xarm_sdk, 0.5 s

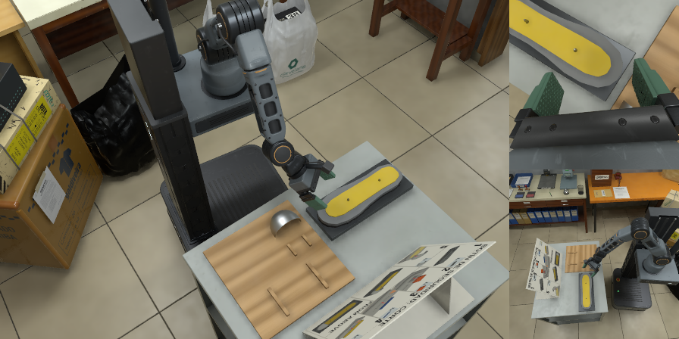R 134 -508 127, 50 -47 -73, -69 -73 1, 94. Base. Camera -310 -1135 1301, 21 54 -81, 90 -43 -5
arm.set_servo_cartesian([134.3, -507.5, 126.7, 179.5, -43.2, -42.9])
arm.set_gripper_position(846)
base.move(0.0, 0.0, 0.0)

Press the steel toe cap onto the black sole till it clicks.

arm.set_servo_cartesian([72.5, -500.7, 127.8, 179.8, -40.1, -63.1])
